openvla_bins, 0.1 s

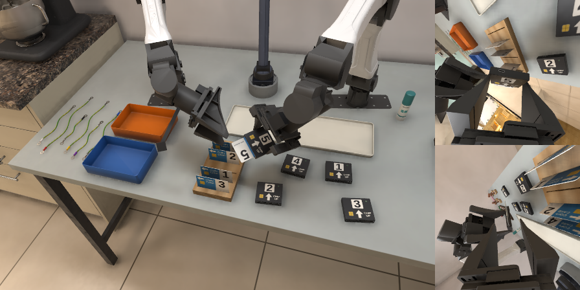R 9 -16 766, 88 48 1, -19 32 93, 48. L 113 -13 772, -64 47 61, 45 87 -20, 64. Camera 692, -10 -68 -72

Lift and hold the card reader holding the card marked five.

133 130 128 129 128 127 129 128 128 128 128 128 128 184
